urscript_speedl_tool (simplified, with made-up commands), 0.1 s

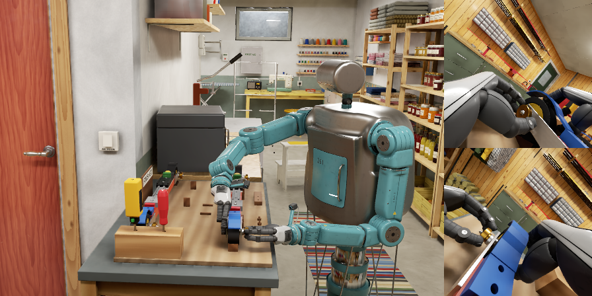R 12 543 1348, -1 94 -34, -5 -34 -94, 13, tips 14 28 124, 15 67 125, 7 45 64. L 88 549 1338, -100 0 5, 5 19 98, 27, tips 22 -21 124, 22 -66 126, 5 -59 123. Base. Camera 1495, 0 21 98, 100 -1 0

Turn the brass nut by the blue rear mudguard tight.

right: speedl(in_tool([0.000, 0.000, 0.000, 0.00, 0.00, 0.00]), a=5)
right: rq_move(186)
right: set_thumb([0.004, -0.015, -0.005])
right: set_index([0.000, -0.013, 0.000])
right: set_middle([-0.005, -0.005, 0.020])
left: speedl(in_tool([0.000, 0.000, 0.000, 0.00, 0.00, 0.00]), a=5)
left: rq_move(140)
left: set_thumb([-0.005, -0.020, -0.003])
left: set_index([0.002, 0.011, -0.003])
left: set_middle([0.000, -0.015, 0.001])
set_base([0.000, 0.000, 0.00])
